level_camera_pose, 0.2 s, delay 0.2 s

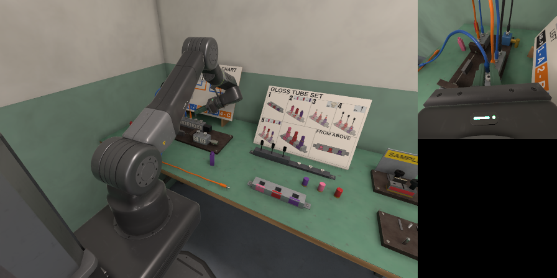R -76 442 969, -89 43 12, 13 1 99, 10. Base. Camera 562, -1 54 84, 100 2 0
R481610492411543512513501599010 B500500500

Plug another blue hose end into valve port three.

R481613492411543512514500599000
